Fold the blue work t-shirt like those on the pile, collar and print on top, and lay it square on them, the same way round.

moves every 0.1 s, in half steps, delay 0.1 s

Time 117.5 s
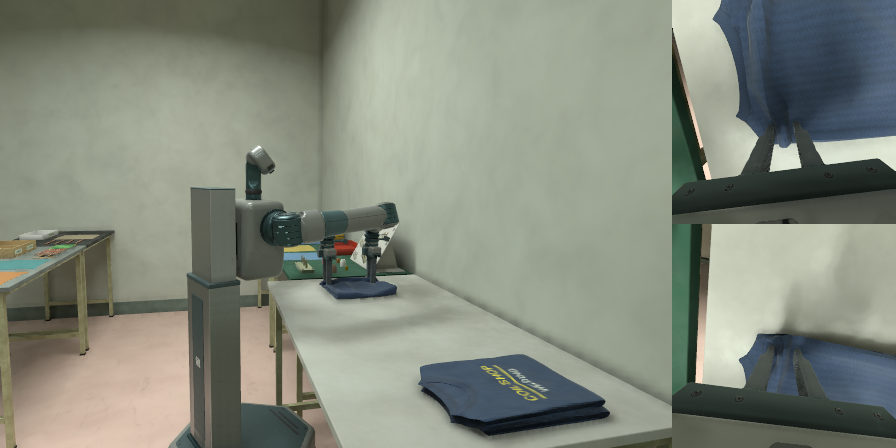C506 R543627791500600501532500405035e549539708 L491627773500600500532500405034e440559841

R503508488 L501508490
R503508488500500500496 L500508492500500500495
L500508492
R503508490500500500495 L500508492500500500495
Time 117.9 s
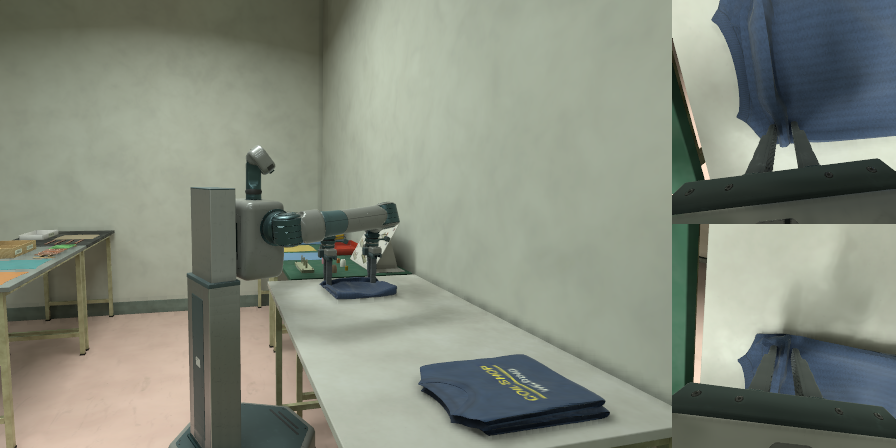C506 R543627790500600501532501405027e550539707 L491627772500600501532501405027e441559840

R503508490498500500500
R502510492498500500496 L500508492498500500495
R502508492
R502508492498500500494 L498508492498500500494
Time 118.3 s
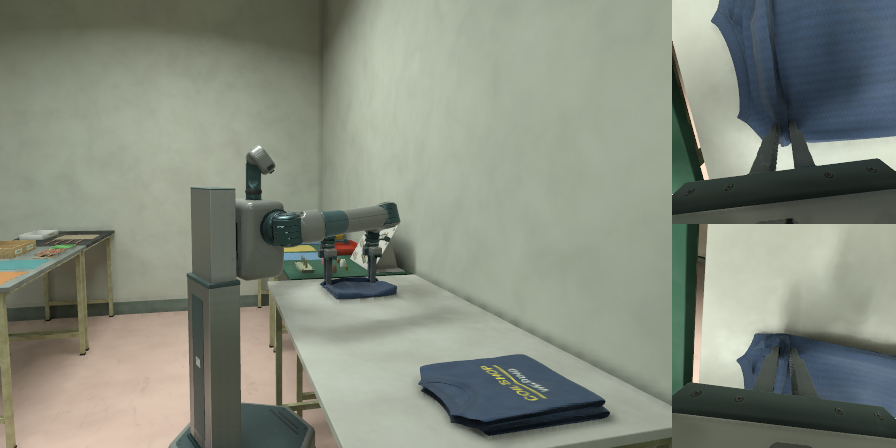C506 R544627790500600501532501405020e550539707 L491627772501600500532500405020e442559840

L498508494
R502510492498500500494 L498508494500500502493
hold
R500508494498500500497
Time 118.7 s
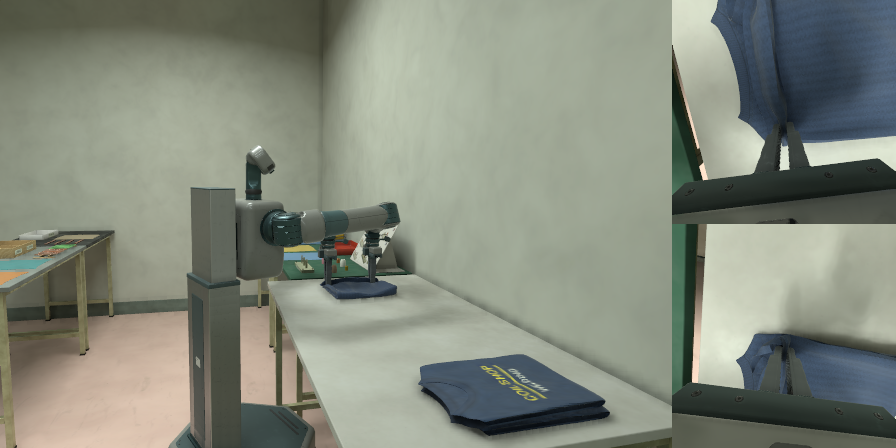C506 R544627789500600501532500405010e550539706 L491627771500600501532500405012e442559840

hold
hold
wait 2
R500508494500502500496
R500508494500502500497
